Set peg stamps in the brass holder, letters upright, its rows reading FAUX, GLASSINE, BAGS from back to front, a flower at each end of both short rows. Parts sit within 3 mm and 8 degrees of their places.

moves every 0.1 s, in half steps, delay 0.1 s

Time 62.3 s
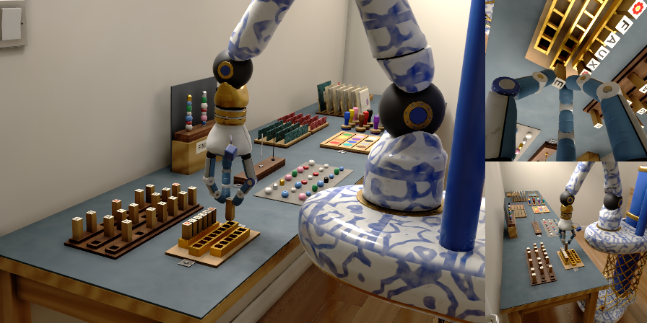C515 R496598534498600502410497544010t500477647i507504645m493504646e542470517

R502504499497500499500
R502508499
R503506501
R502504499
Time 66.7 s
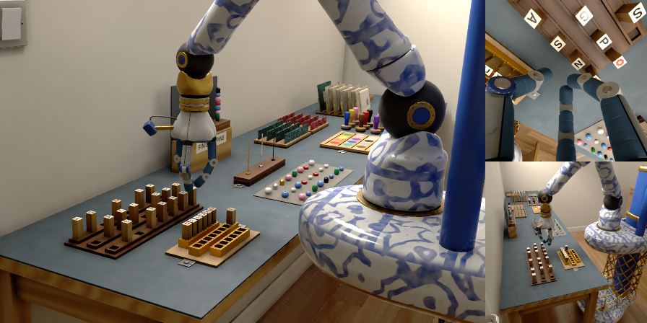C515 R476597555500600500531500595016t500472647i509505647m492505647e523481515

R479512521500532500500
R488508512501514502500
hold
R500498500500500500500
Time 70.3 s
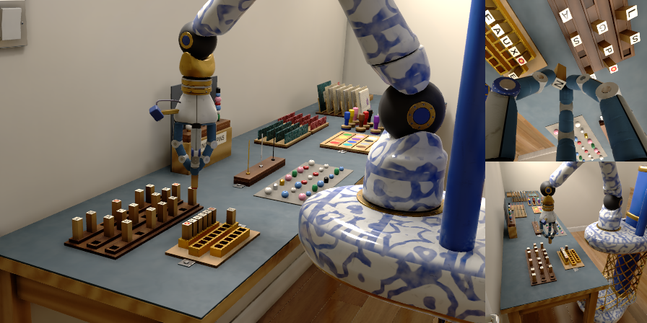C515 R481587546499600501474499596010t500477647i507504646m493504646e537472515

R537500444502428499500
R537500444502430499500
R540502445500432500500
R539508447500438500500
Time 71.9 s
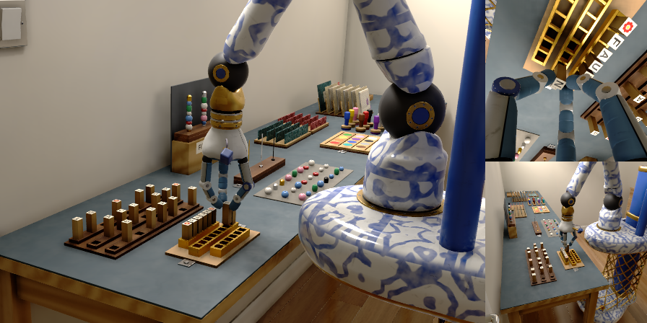C515 R494600530499600500410499544010t500477647i507504646m493504646e540471515

R500504500
R500504500
R500504500
R501506502
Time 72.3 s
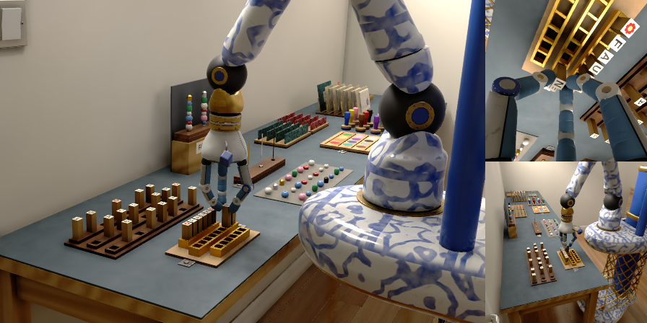C515 R494601530499600500410499543010t500477647i507504646m493504646e539471515

R501510502
R502512499501500502500
R502512499502500504500
R502510499
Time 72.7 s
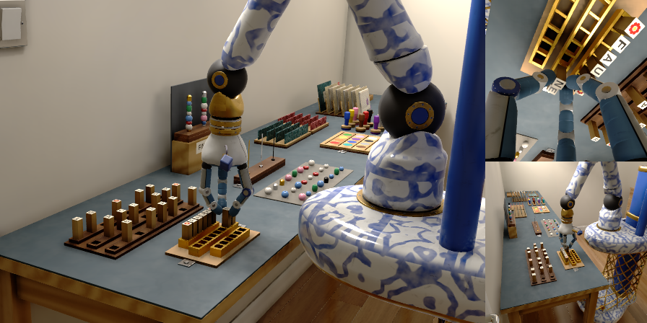C515 R494603530498600501410498543010t500477647i507504646m493504646e537472515

R500506500501500502500
hold
hold
Rt500499499i501500500m498501500
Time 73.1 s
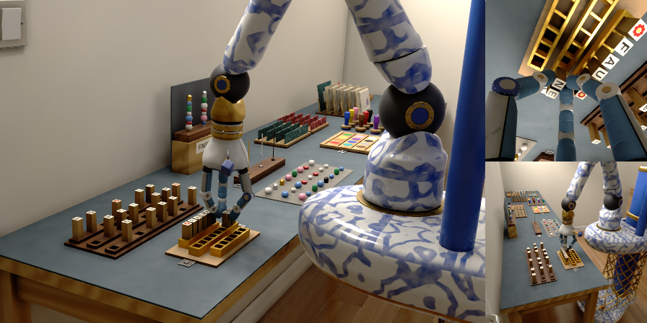C515 R494604530497600501410497543010t500477647i507504646m493504646e537472515

hold
Rt500499500
Rt500498500i502500500
Rt500498500i501500500m500499500
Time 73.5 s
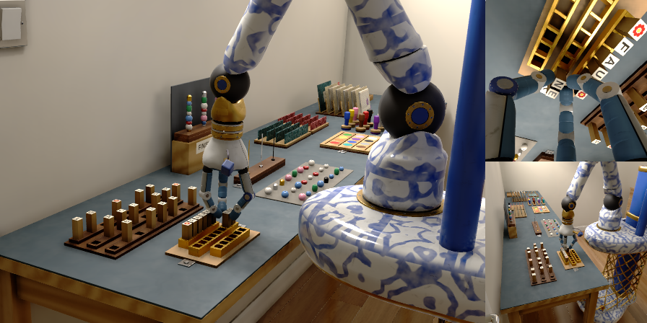C515 R494604530497600501410497543013t500475646i508505646m491505646e537472515

Rt500498500
Rt500497500
Rt500498500
hold
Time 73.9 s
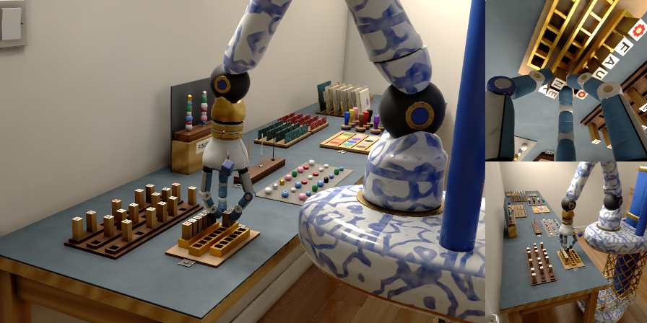C515 R494604530497600501410497543015t500472646i509505646m491504646e537472515

hold
R500478500
R491460500
R458464505
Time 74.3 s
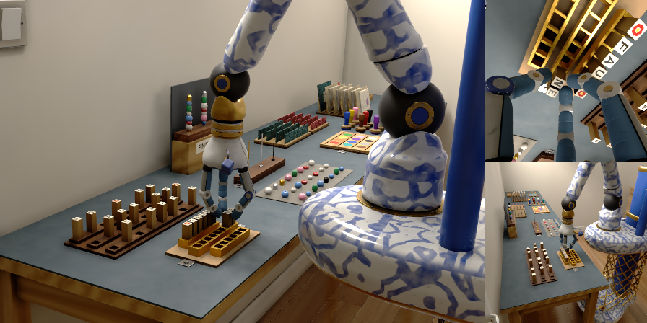C515 R494601530497600501410497543016t500472646i509505646m491504646e540471514

R422478510
R402490510499502498500m500501500e443530493
R398496510499502498500
R396500511
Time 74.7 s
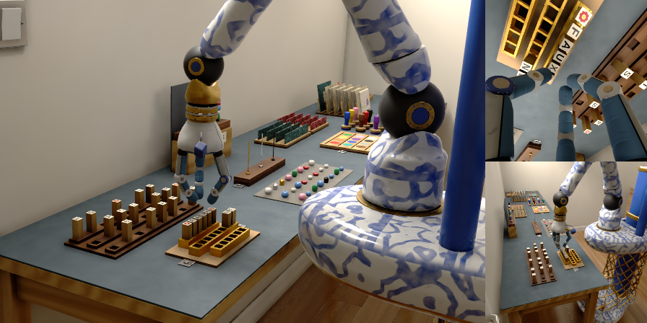C515 R477597532498600501410498544016t500472646i509505646m491505646e529477513

R399502512500502500500
R407504510498502501500
R419506509498500501500
R442510509498500501500
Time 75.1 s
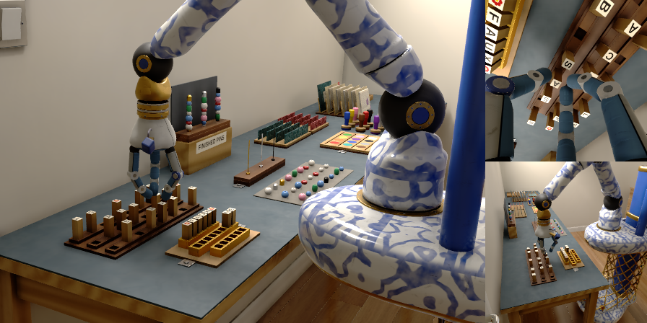C515 R454597535500600500410500544016t500472646i509505646m491505646e516487515

R462512505
R483508502
R496502500
hold
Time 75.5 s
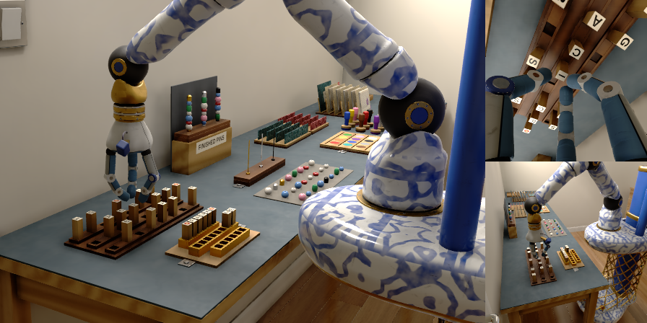C515 R449599536500600500411500545016t500472646i509505646m491505646e513491516

hold
R496510502
R495522503
R496524502
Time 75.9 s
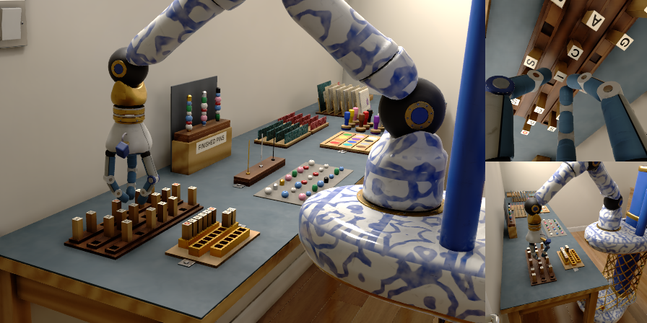C515 R448602536500600500410500545016t500472646i509505646m491505646e512492516

R498518501
hold
R501502502
hold
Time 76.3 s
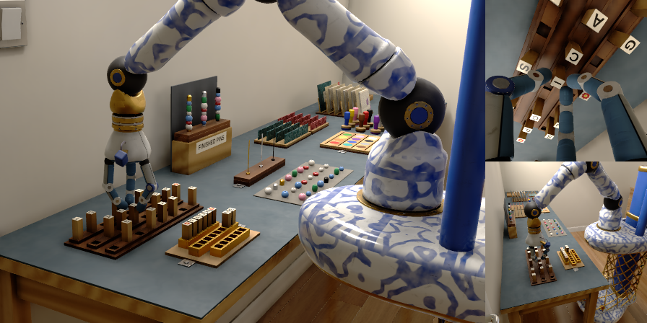C515 R448604536500600500410500545016t500472646i509505646m491505646e511493516

R500500500
Rt500501501i498499499m502499499
hold
Ri498499499
Rt500502500i498499499
Ri498499499m501499500
Rt500502500i498499499
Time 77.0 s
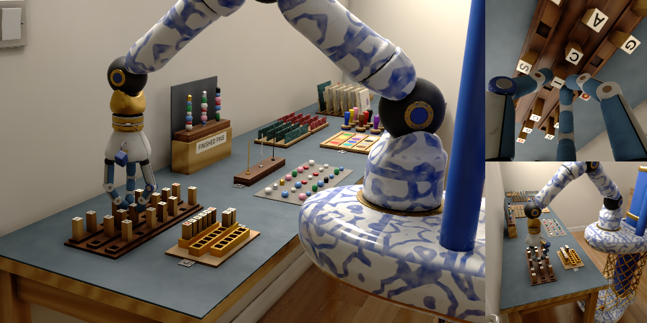C515 R448604536499600500410500545012t500474647i507504646m493504646e511493516

Rt500502500i498499499m502499499
Rt500502500
Rt500503499i498499499
Rt500503499
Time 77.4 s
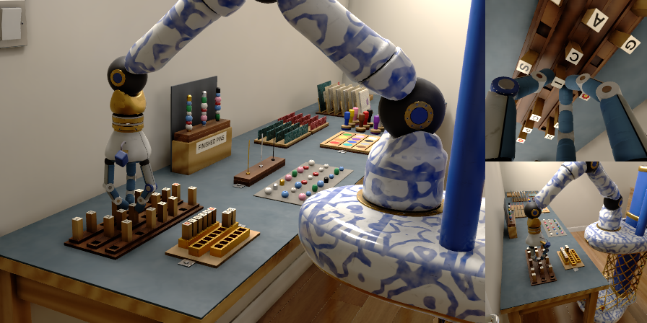C515 R448604536499600500410500545011t500475647i507503645m493504645e511493516

Rt500503499
Rt500503499
hold
R500496500t500503499
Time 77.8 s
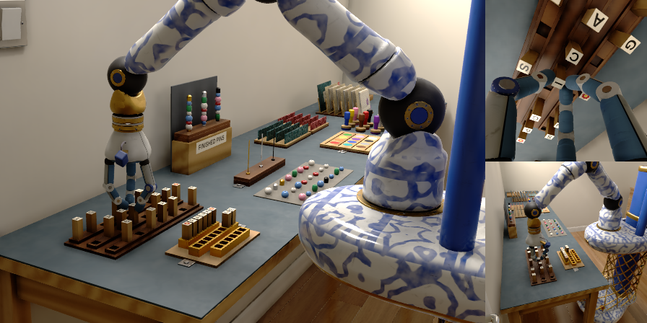C515 R448604536499600500410500545010t500476647i507504646m493504645e511493516

R500476500
R504452500
R520428495
R538420488
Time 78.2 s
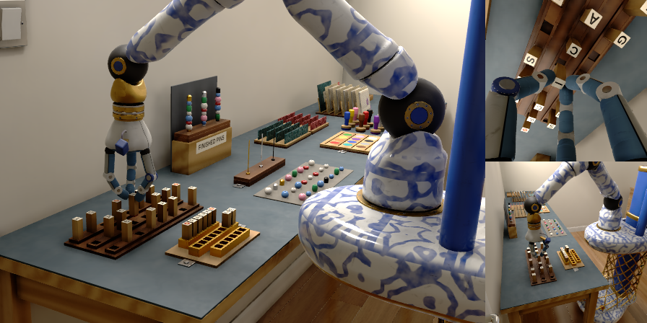C515 R449594536499600500410499545010t500476647i507504646m493504646e516488516

R569446477502500499500
R595480471
R607496467500498500500
R609500468500498500500
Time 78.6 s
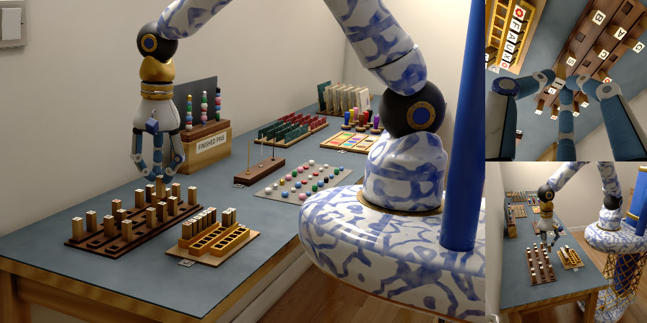C515 R468587530498600501410498544010t500476647i507504646m493504646e531475513

R608500466
R603504469
R580528485
R553552503502500499500
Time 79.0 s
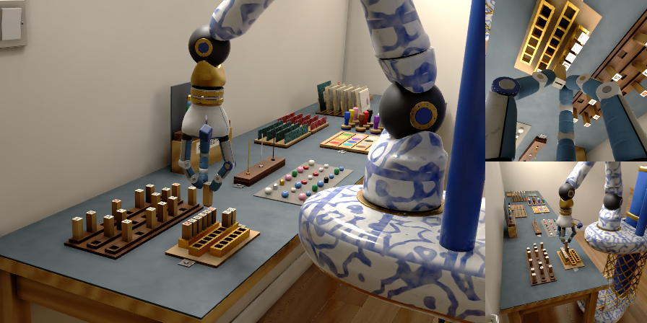C515 R489590524498600501410498544010t500476647i507504646m493504646e545469512

R523552511
R508538512499500498500
R502520508
R499506503
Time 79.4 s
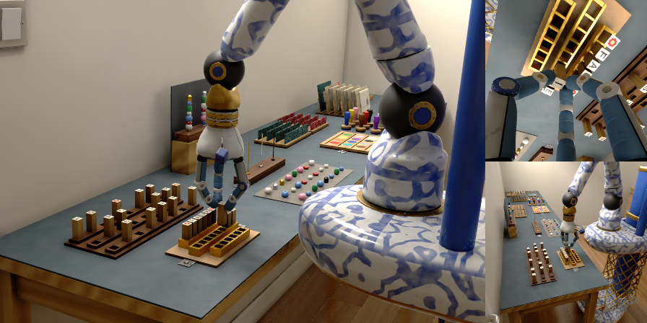C515 R492599526498600501410498544010t500476647i507504646m493504646e540471513

hold
hold
R501502502501504502500
R502506504499506503500
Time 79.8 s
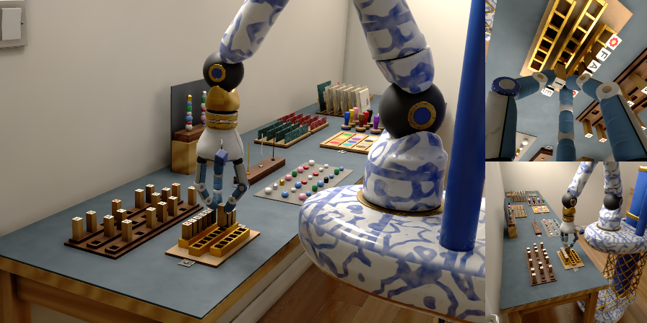C515 R492599526498600501411497545010t500476647i507504646m493504646e540471513

R501506502
R500504500
R500504500
R500504500
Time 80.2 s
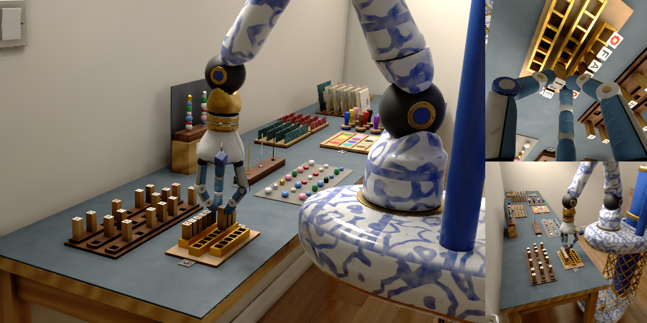C515 R492600526497600501411497546010t500476647i507504646m493504646e539471513

R500506500
R500506500
R500508500
R500510500501500502500
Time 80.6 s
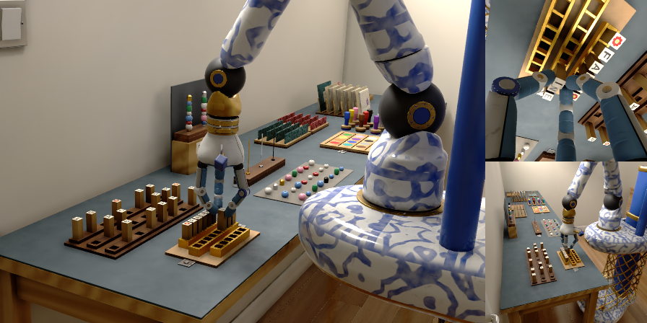C515 R492602526497600501411497546010t500476647i507504646m493504646e538472513

R502512499502500504500
R502510499
R502506499
hold
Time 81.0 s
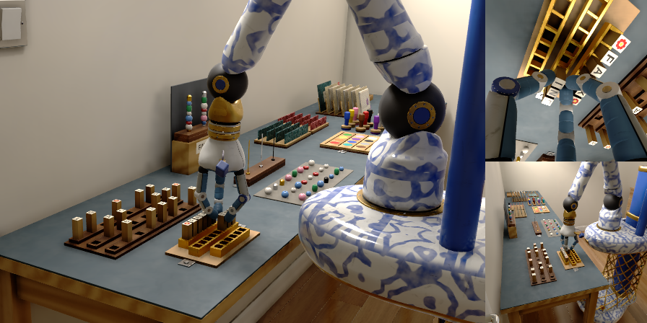C515 R492604526496600501411495546010t500476647i507504646m493504646e537472513

R501500502
hold
Rt500499500i501501500m499500501
hold
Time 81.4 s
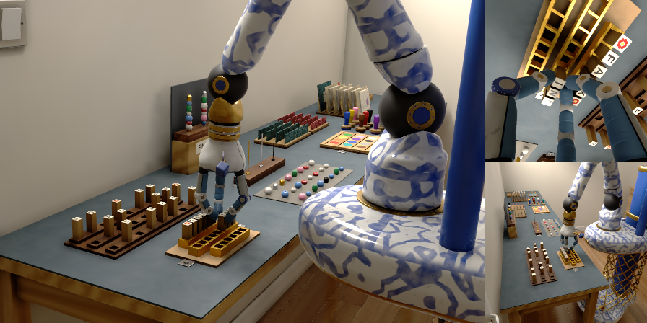C515 R493604526496600501411495546011t500476647i507504646m493504646e537472513

hold
Rt500499500i501500500
hold
Rt500499500
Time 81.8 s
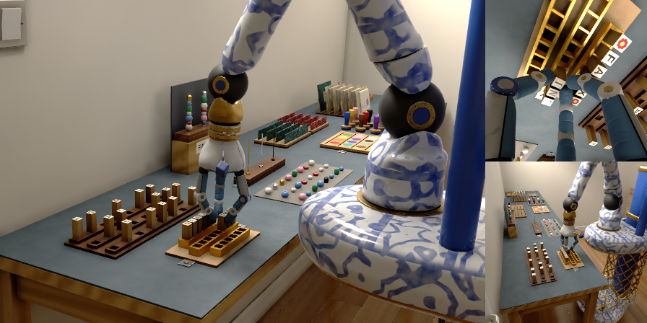C515 R493604526496600501411495546013t500475647i508505646m492505647e537472513

Rt500499500
hold
Rt500499500
hold
Rt500499500
Rt500499500
Rt500499500
R500496500t500499500
R498480501t500499500
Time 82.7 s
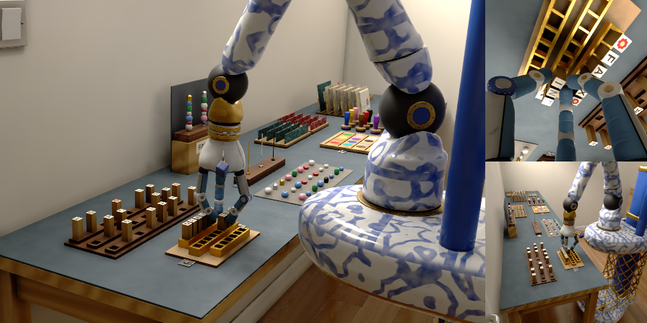C515 R493603526496600501411495546015t500472647i508505646m492504647e537472513

R496466504500502500500
R488466512500512500500
R478478522500524500500
R468488529497544499500m500501500
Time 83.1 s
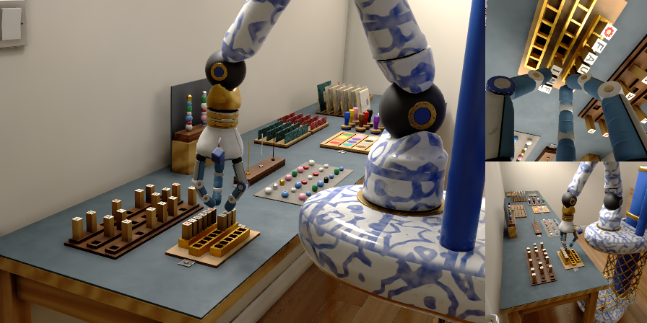C515 R490597529496600502416495554015t500472647i508505646m492504647e541471513

R466496530497560499500i499500500e471514492
R468500529497568499500e467516487
R468500529497570499500
R467500532497572499500
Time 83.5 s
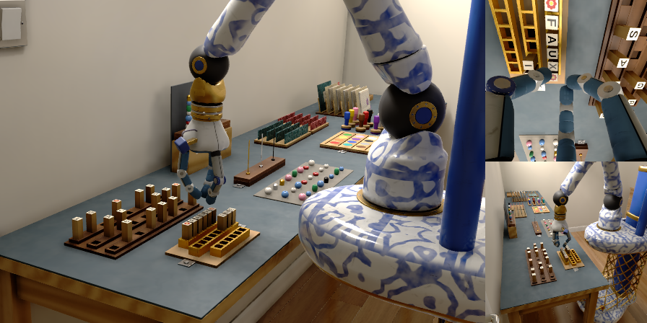C515 R483597536497600501452498588015t500472647i508505646m492505647e534474511

R467500532497572499500
R469500531497572499500i500500501
R470502530499572498500
R470504530499570498500i501500501
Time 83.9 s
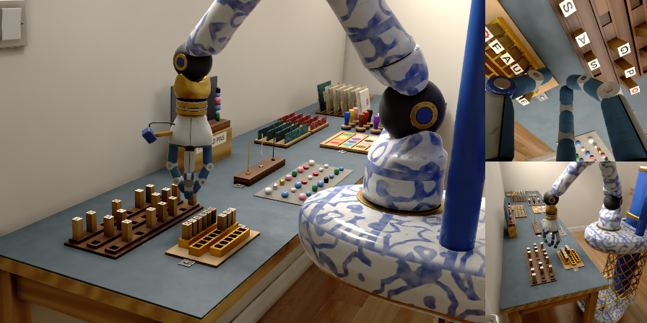C515 R476597543499600500507500600015t500472647i508505646m492505647e526479510

R470506529499564498500
R472510525500548500500
R478512520500532500500
R490508512500516500500
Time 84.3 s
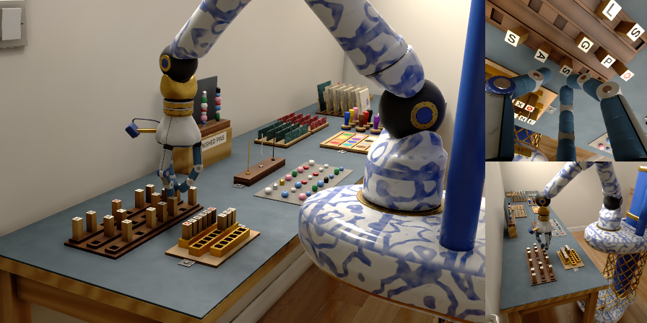C515 R470599548500600500543500590016t500472647i508505647m492505647e519484510

hold
hold
R500498500
R500500500
R502510504
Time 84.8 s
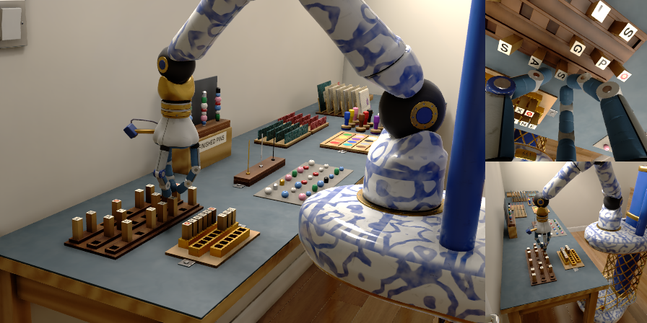C515 R469599549500600500545500589016t500472647i508505647m492505647e519485510

R501520506
R500522504
R500518500
hold
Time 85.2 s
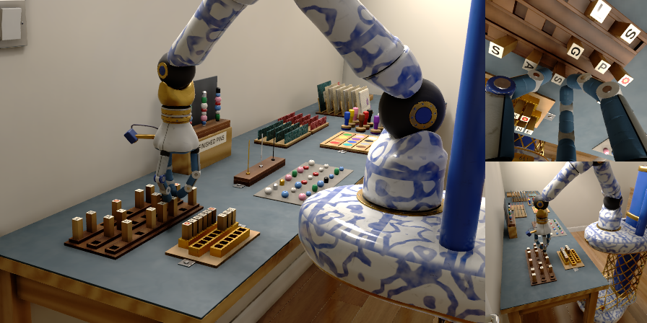C515 R469603550500600500545500589016t500472647i508505647m492505647e516487511

R500502500
hold
R500500500
Rt500501500i498499499m502498499
hold
Rt500501500i498499499
Rt500501500i498499499m502499499
Rt500502500
Ri497499499m502499499
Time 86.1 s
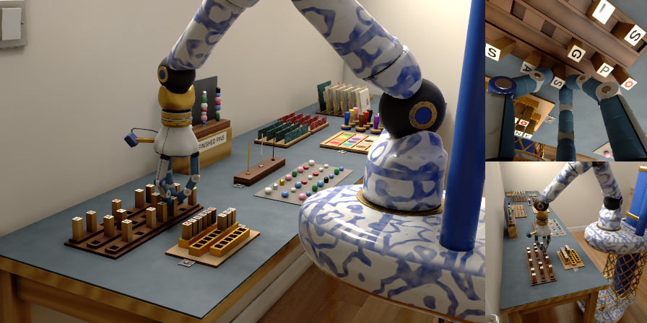C515 R469604550500600500545500589012t500474647i507503646m493504646e516487511

Rt500502500
Rt500502500
hold
Rt500503499
hold
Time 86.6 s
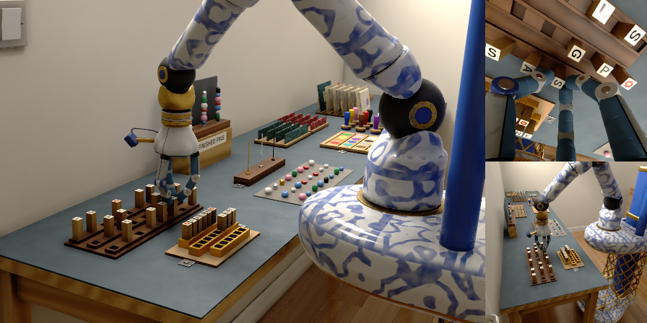C515 R469604550500600500545500589011t500475647i507503646m493504646e516487511

Rt500503499i498499499
hold
R500496500
R500478500500498500500
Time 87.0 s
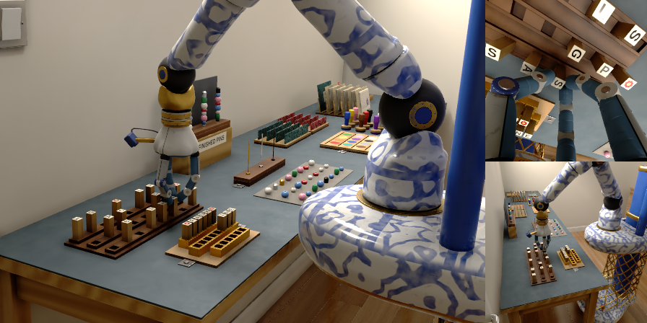C515 R469604550500600500545500589010t500476647i507504646m493504646e516487511

R500458500500496500500
R501444497500482500500
R504440494500466500500
R513448482501448502500
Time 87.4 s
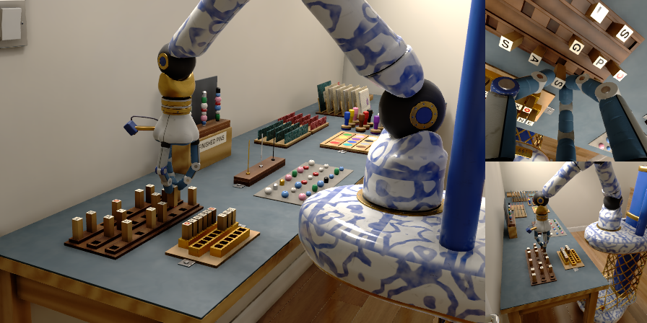C515 R470593549500600500532500595010t500476647i507504646m493504646e523481511

R523460466503434501500
R531478454502430499500t500503499
R535492449500428500500
R536498446500428500500
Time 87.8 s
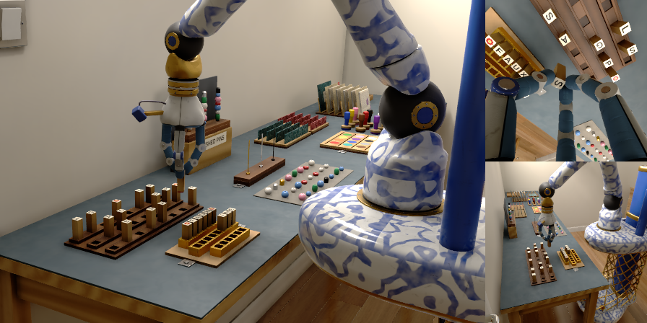C515 R475587541499600501487499599010t500476647i507504646m493504646e534474510

R538500446502428499500
R537500444502428499500
R537500444500430500500
R540504445500434500500
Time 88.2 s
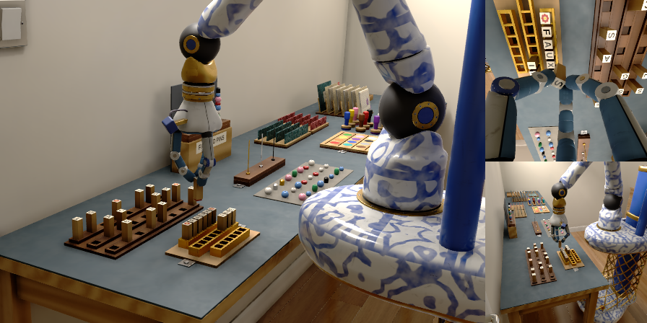C515 R483587529498600501436498577010t500476647i507504646m493504646e543469510

R539510449502438499500
R528528471502456499500
R513548496500476500500
R504548509e463516494
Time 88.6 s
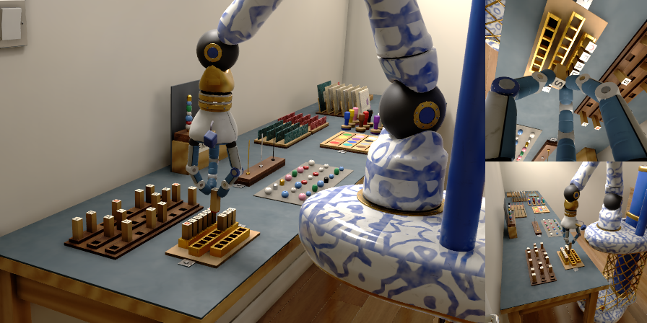C515 R490592520497600502411497546010t500476647i507504646m493504646e544469510

R501536511
R501518506500500500500
hold
hold
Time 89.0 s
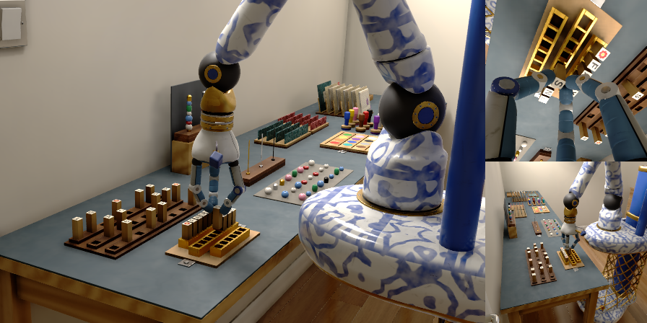C515 R490599522498600501410497544010t500476647i507504646m493504646e539471509

hold
R498500501
R498502501
R499506503499500498500
R501506502
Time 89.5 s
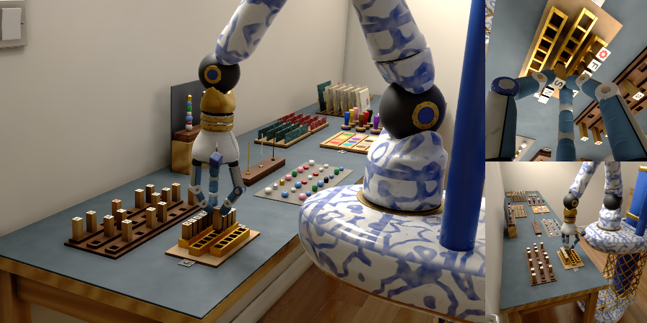C515 R490599522498600501410498544010t500476647i507504646m493504646e538471509

R501504502
R500504500
R500504500
R500504500
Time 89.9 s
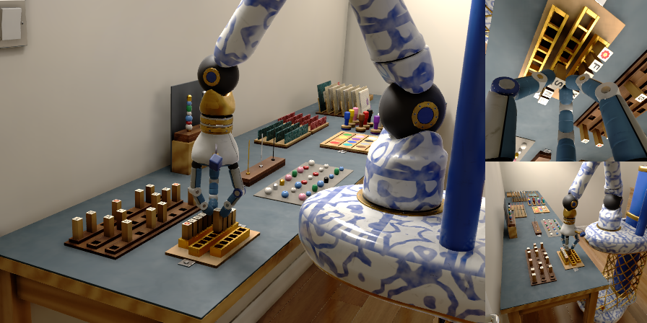C515 R490600522499600501410498544010t500476647i507504646m493504646e538472509

R500506500
R500508500
R500510500
R502512499501500502500
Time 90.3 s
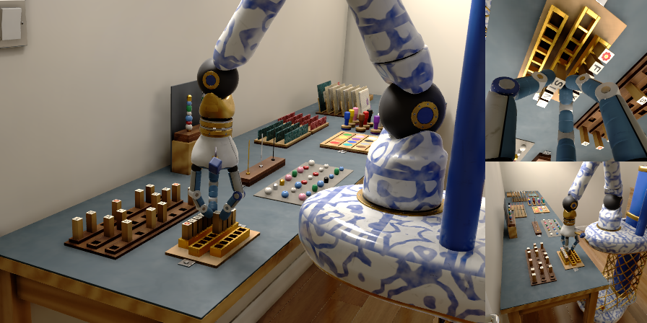C515 R490602522499600501410498544010t500476647i507504646m493504646e536473509

R502512499502500504500
R502508499
hold
hold
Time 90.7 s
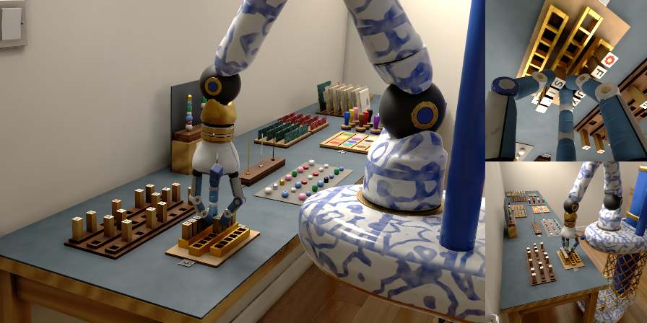C515 R490604522497600502410497544010t500476647i507504646m493504646e535473509

R501500502
hold
Rt500499500i501501500m498501501
hold
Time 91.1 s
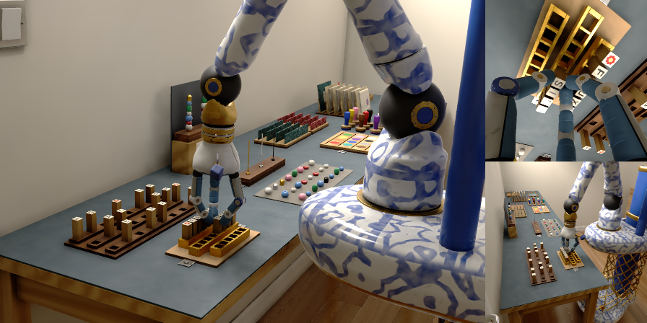C515 R490604522497600502410497544012t500476647i507504646m492504646e535473509

hold
Rt500499500i502501500
hold
Rt500499500i501500501
Rt500499500
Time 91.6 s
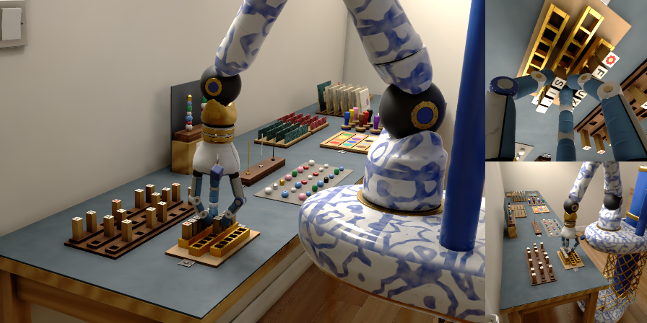C515 R490604522497600502410497544014t500475647i509505646m491505647e535473509

Rt500498500
hold
hold
R498480501t500499500
R490462503
